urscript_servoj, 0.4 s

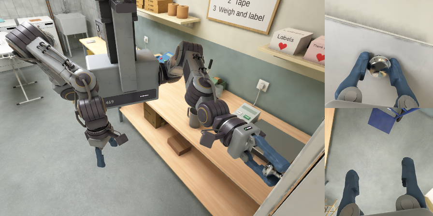R joints 157 16 35 113 34 -44 127, 366 -136 1332, 8 7 -99, 82 -57 2, 72. L joints 135 -5 20 59 22 17 84, 682 141 1534, 100 7 0, 0 0 -100, 29. Torso joints 740. Base. Camera 789 -121 1820, -73 30 -61, 36 93 2
servoj([2.7472, 0.2717, 0.6107, 1.9801, 0.5937, -0.7680, 2.2125]) # right
rq_move(0) # right
servoj([2.3478, -0.0790, 0.3535, 1.0339, 0.3823, 0.2944, 1.4746]) # left
rq_move(153) # left
set_torso([0.740])
set_base([0.000, 0.000, 0.0000])

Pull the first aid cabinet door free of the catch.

servoj([2.7481, 0.2720, 0.6112, 1.9808, 0.5939, -0.7687, 2.2130]) # right
servoj([2.5442, 0.0155, 0.3439, 1.3941, 0.2402, 0.4273, 1.4601]) # left
rq_move(255) # left
set_base([0.000, 0.000, 0.0002])
